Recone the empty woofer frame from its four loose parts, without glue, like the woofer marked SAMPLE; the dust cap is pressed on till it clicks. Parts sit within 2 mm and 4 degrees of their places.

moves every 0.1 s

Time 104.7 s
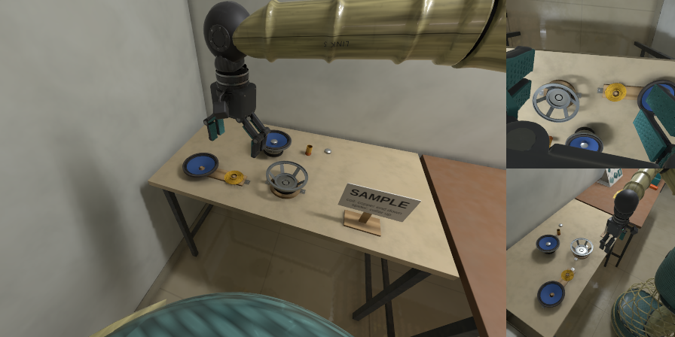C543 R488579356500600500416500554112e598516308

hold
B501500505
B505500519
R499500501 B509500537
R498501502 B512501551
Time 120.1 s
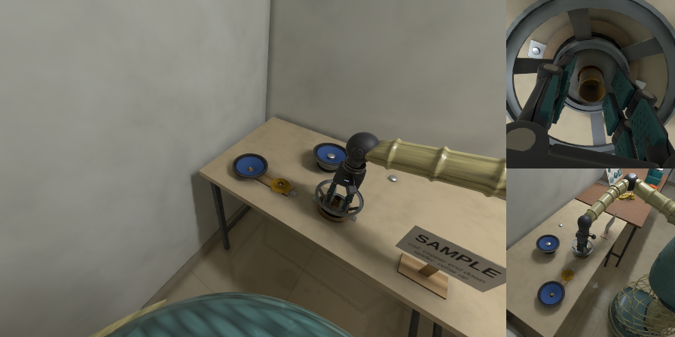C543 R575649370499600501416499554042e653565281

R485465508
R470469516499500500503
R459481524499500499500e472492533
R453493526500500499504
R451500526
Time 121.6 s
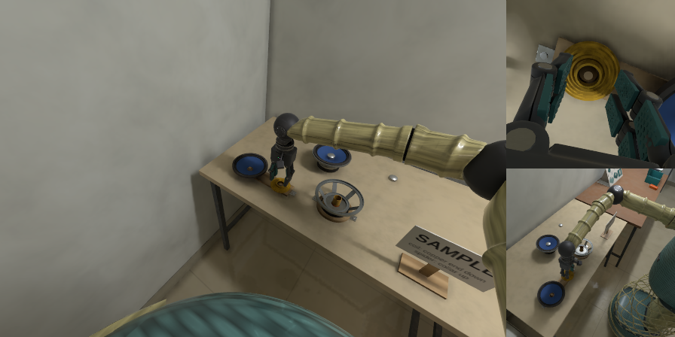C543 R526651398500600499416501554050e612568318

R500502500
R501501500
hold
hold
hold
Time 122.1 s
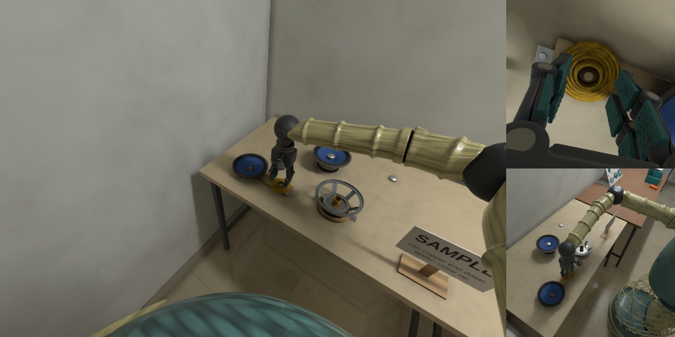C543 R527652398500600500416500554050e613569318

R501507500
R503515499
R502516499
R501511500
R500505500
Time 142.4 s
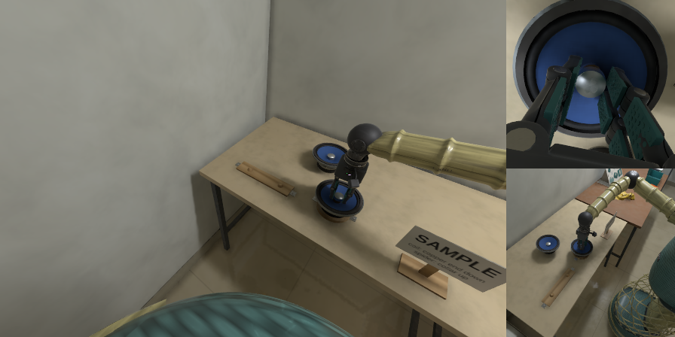C543 R575643370501600501416500554031e653562281

R499507500
R500505500
R500503500
R500502500
hold
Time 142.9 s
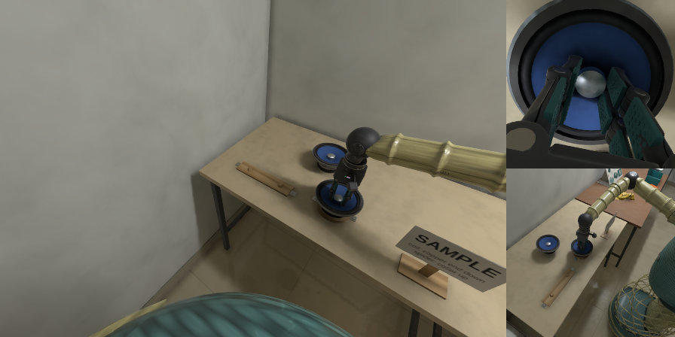C543 R575646370500600501416500554031e652563281

hold
R500503500
R500505500
R500507499
R500508500
R500508499500500500500
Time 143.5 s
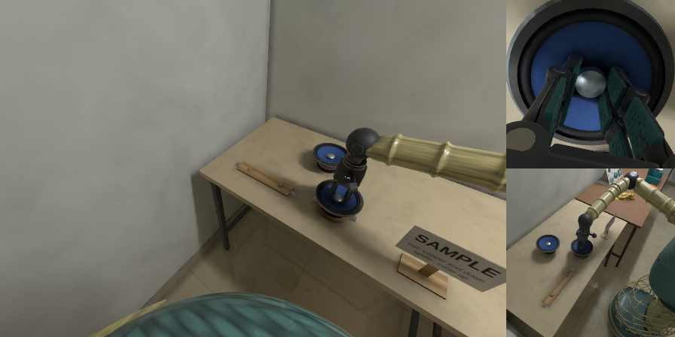C543 R575646371501600501416500554031e653563282

hold
hold
R499504499
R499500499499500500510
R499500499499500500507
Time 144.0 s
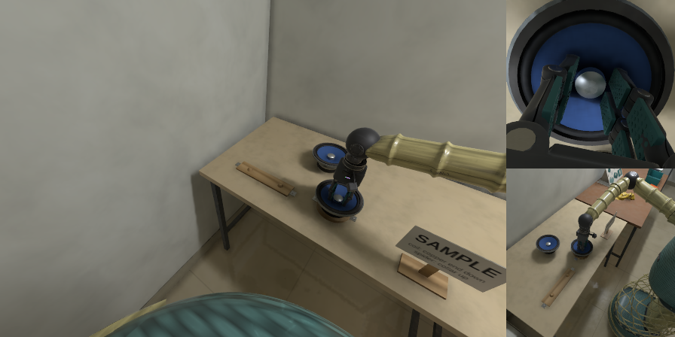C543 R575646370501600501416500554041e652563281

R500500500
hold
R500498500
R500489500
R499479499500500500517
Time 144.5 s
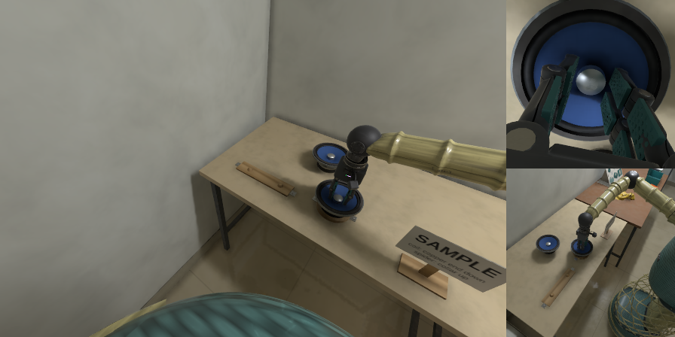C543 R575644370501600501416500554038e652562281

R497468497
R495461494500500500534e501481493
R494459491e501483493
R494461490500500500510
R494469492
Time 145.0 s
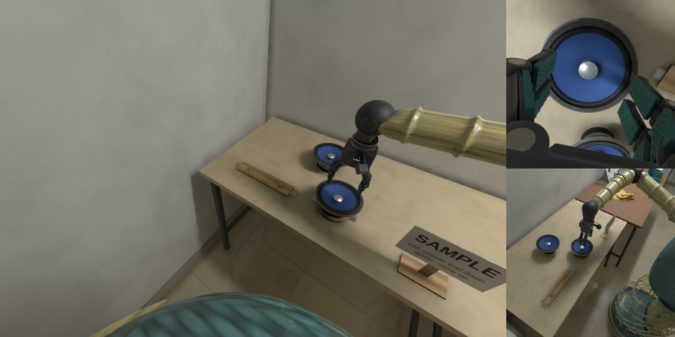C543 R573623366501600502416500554080e653552278

R495478494
R498489497
hold
R500500500
hold
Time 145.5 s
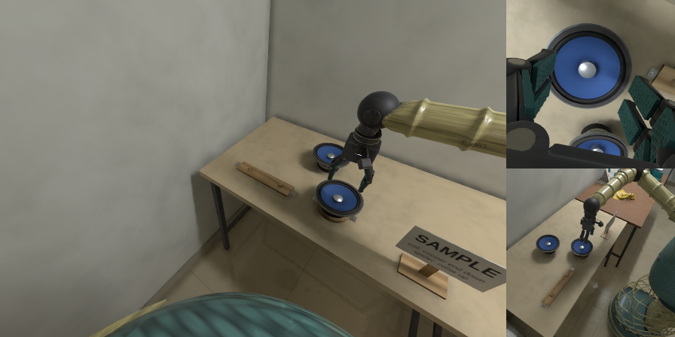C543 R572619365501600501416500554080e653549276

hold
hold
hold
hold
hold
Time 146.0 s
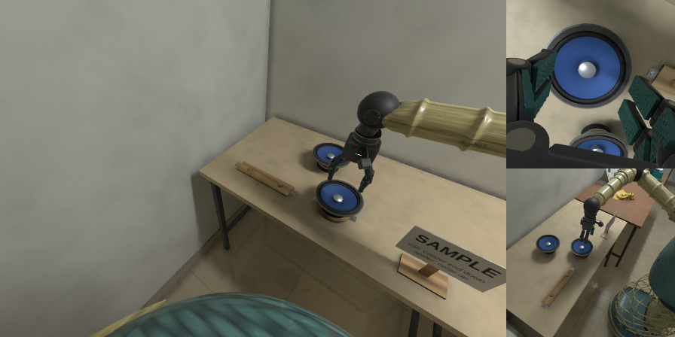C543 R572619365501600501416500554080e653549276

done
